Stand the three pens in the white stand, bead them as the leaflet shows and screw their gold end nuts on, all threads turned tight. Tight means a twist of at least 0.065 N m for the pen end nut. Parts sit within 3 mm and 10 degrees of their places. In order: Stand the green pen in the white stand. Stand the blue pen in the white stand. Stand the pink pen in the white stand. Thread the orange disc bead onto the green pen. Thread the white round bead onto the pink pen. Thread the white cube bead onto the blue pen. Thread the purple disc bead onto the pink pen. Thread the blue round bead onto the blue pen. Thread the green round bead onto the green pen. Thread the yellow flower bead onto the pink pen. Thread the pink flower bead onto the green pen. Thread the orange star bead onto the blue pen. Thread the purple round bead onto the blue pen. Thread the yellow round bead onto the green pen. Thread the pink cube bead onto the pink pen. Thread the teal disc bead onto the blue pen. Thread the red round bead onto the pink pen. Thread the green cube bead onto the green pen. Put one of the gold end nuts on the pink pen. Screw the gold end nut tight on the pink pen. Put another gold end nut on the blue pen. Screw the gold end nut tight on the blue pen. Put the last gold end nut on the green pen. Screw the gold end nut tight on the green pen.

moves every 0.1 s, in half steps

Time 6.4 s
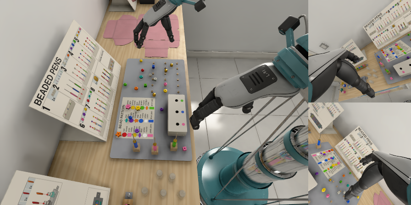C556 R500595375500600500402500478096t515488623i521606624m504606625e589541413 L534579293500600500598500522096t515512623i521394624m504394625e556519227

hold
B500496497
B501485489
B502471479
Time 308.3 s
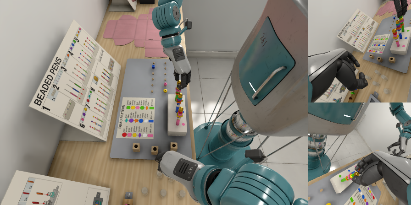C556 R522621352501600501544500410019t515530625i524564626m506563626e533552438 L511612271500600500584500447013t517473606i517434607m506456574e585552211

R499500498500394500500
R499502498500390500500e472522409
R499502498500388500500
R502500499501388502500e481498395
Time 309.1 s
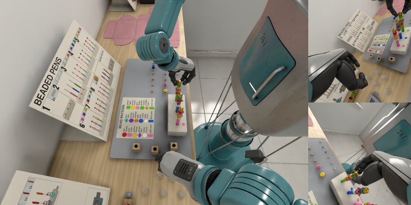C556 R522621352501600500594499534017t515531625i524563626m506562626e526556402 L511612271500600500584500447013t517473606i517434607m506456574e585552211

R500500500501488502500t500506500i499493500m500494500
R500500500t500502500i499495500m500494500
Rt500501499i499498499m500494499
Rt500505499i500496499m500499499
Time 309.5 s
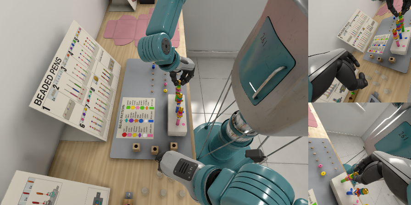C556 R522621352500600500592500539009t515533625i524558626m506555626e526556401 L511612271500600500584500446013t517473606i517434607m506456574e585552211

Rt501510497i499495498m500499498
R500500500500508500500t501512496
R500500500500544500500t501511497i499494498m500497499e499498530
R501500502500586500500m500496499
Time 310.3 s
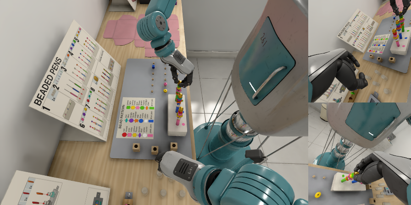C556 R522621352500600501581501441006t514536624i525557626m506555625e528556422 L511612271500600501584500447013t517473606i517434607m506456574e585552211

R500500500498612501500i498492497m500496498e529478593
R501498502497608499500
R500498500497590499500e522448552
R500500500497570499500e512438523
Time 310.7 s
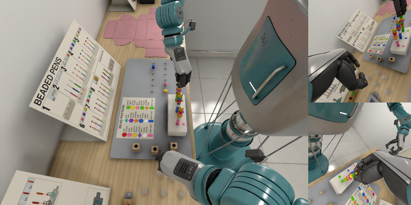C556 R522621352500600501523501403006t514536624i525557626m506555625e533549438 L511612271500600500584500447013t517473606i517434607m506456574e585552211

R498500501498560501500
R500498500500556500500
R503498501499552498500e504450489 Le500498500
R504500500499548498500t504512496e504496507 Le500496500
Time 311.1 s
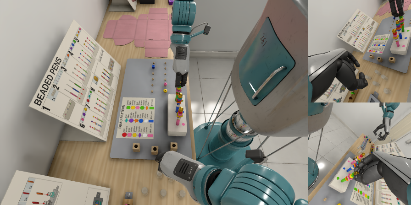C556 R522621352501600500484501401006t514536624i525557626m506555625e534535437 L511612270500600501584500447013t517473606i517434607m506456574e585552211

R502500499500546500500
R499500498500546500500
R498500501500556500500
R498500501500582500500
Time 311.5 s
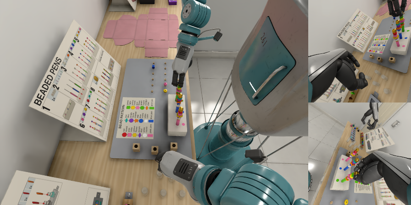C556 R522621352501600501447501415006t515536624i525558626m506555625e534544441 L511612271500600500584500447013t517473606i517434607m506456574e585552211

R497500499501602502500e484566472
R499498498499610503500
R499498498499612503500e469548412
R499500498501612502500
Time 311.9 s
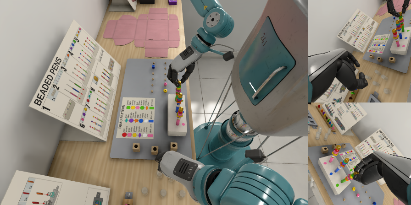C556 R522621352500600499402500479006t515536624i525558626m506555625e530557431 L511612271500600500585500447013t517473606i517434607m506456574e585552211

R502500499503596501500t502507498i498495498m500498499e478536408
R502500499503554501500t500501500i500499500m500499500
Rt500499500i500501500m500501500
Rt500499500i500502500m500502500
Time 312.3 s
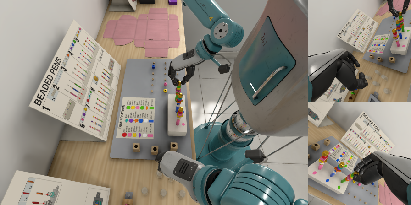C556 R522621352499600499401500513009t514534625i525559626m506556625e528562419 L511612271500600500584500447013t517473606i517434607m506456574e585552211

R501500502502482499500t500498500i500502500m500502500
R500500500500442500500t500498500i500503500m500503500
R500500500499406498500t501495500i500505500m500506500e519458587
R501500502499390498500t501497500i499504500
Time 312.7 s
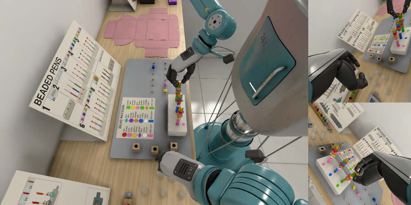C556 R522621352501600500406500466016t515531625i525563626m506561625e529558428 L511612271500600501584500446013t517473606i517434607m506456574e585552211

R501500502500388500500i499502499e531450585
R502500499500388500500i499500499
R500498500499398498500
R497498499497424499500e505438502
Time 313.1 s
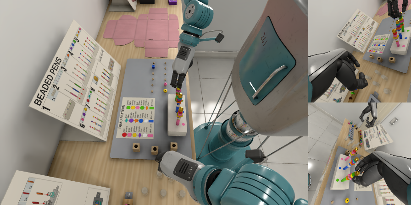C556 R522621352500600501455501411019t515530625i524564625m506563625e534546441 L511612271500600500585500447013t517473606i517434607m506456574e585552211

R499498498497448499500e498434483
R502498499499456498500
R498498501499460498500
R496500500498460501500e495484487
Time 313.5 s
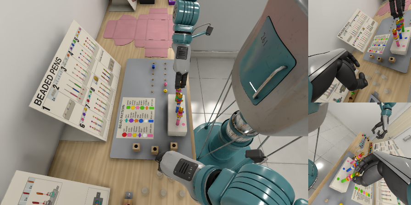C556 R522621352501600500482501402019t515530625i524564625m506563625e534533435 L511612271500600500584500447013t517473606i517434607m506456574e585552211

R495500498499454503500e497548517
R500500500500448500500e497586526
R503500501501444497500e498594519
R501500502500438500500
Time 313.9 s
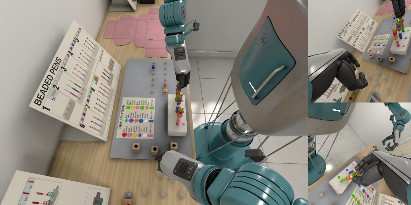C556 R522621352501600501518500402019t515530625i524564625m506563625e533547439 L511612271500600500584500446013t517473606i517434607m506456574e585552211

R501502502500420500500
R500500500500400500500
R499500498500390500500e471528416
R501500497500388500500
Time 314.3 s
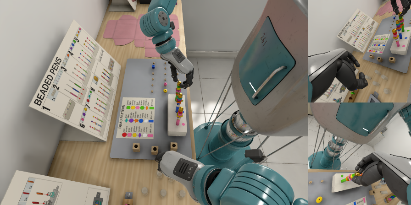C556 R522621352500600500582500442019t515530625i524564625m506563625e529557428 L511612271500600500585500447013t517473606i517434607m506456574e585552211

R501500497501388502500e477502397
R499500498501390502500
R498502501501390502500e491484402
R500502500504396503500t500504500i500498500m500497500
